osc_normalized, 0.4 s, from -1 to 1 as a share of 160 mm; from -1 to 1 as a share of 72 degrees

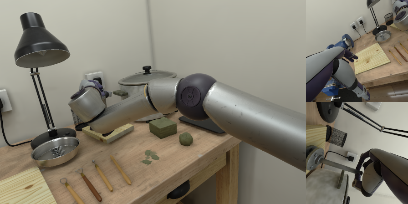R 804 -29 1058, 54 -82 -18, 84 50 24, 0, tips 17 38 114, 24 61 114, 6 31 79, -11 28 71. L 352 324 1143, 0 0 -100, -93 -37 0, 106, tips 17 12 136, 28 -115 137, 6 -116 138, -18 -116 134. Camera 58 182 1229, 83 -47 -30, -51 -85 -10

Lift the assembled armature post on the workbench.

[0.029, 0.007, -0.042, 0.002, -0.005, 0.004, 1.00, 0.000, 0.000, 0.000, 0.000, 0.000, 0.000, 0.000, 0.000, 0.000, 0.000, 0.000, 0.000, 0.000, 0.000, 0.000, 0.000, 0.000, 0.000, -1.00, 0.000, 0.000, 0.000, 0.000, 0.000, 0.000, 0.000, 0.000, 0.000, 0.000, 0.000, 0.000]
